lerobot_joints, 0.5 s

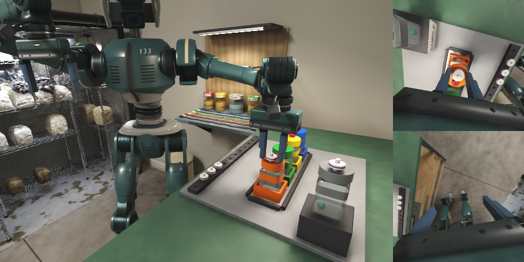R joints 114 37 -88 106 -67 100 -108, 398 -124 316, 0 0 -100, 0 -100 0, 110. L joints 54 66 -44 88 -104 101 -19, 464 453 139, 1 -1 -100, -55 -84 0, 35. Torso joints 441. Base. Camera 973 294 390, -94 -6 -34, -5 100 -3
{"right_j1.pos": 114.2, "right_j2.pos": 36.6, "right_j3.pos": -88.0, "right_j4.pos": 105.7, "right_j5.pos": -66.5, "right_j6.pos": 100.1, "right_j7.pos": -108.3, "right_grip.pos": 100, "left_j1.pos": 54.5, "left_j2.pos": 66.2, "left_j3.pos": -43.5, "left_j4.pos": 87.5, "left_j5.pos": -104.3, "left_j6.pos": 101.5, "left_j7.pos": -19.0, "left_grip.pos": 32, "t1.pos": 440.9, "forward.pos": 0.0, "left.pos": 0.0, "turn_left.pos": 0.0}

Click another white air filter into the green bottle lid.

{"right_j1.pos": 114.2, "right_j2.pos": 36.6, "right_j3.pos": -88.0, "right_j4.pos": 105.8, "right_j5.pos": -66.5, "right_j6.pos": 100.0, "right_j7.pos": -108.3, "right_grip.pos": 100, "left_j1.pos": 56.4, "left_j2.pos": 66.1, "left_j3.pos": -43.0, "left_j4.pos": 88.2, "left_j5.pos": -103.8, "left_j6.pos": 104.1, "left_j7.pos": -18.3, "left_grip.pos": 37, "t1.pos": 440.9, "forward.pos": -0.1, "left.pos": 0.1, "turn_left.pos": 0.0}
